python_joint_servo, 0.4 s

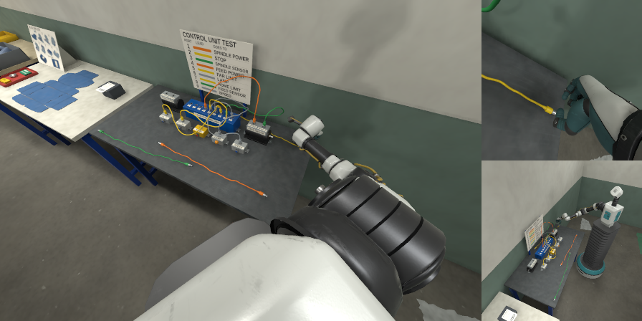R joints -3 49 75 14 -63 72, 352 -662 67, -2 -1 -100, 32 -95 0, 10, tips 17 29 106, 18 65 108, 6 43 74, -10 41 66, -21 39 60. Torso joints 438. Base. Head -33 55. Camera 51 -46 730, 48 -31 -82, -54 -84 0
arm.servo_j([-0.049, 0.857, 1.313, 0.240, -1.100, 1.260])
arm.gripper.move(0.010)
arm.move_thumb(0.017, 0.029, 0.106)
arm.move_index(0.018, 0.065, 0.108)
arm.move_middle(0.006, 0.043, 0.074)
arm.move_ring(-0.010, 0.041, 0.066)
arm.move_little(-0.021, 0.039, 0.060)
torso.move(0.438)
base.move(0.000, 0.000, 0.000)
head.move(-0.576, 0.959)

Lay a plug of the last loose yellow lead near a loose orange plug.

arm.servo_j([-0.013, 0.796, 1.210, 0.197, -1.017, 1.247])
arm.gripper.move(0.011)
arm.move_thumb(0.017, 0.028, 0.106)
arm.move_index(0.017, 0.065, 0.108)
arm.move_middle(0.006, 0.043, 0.075)
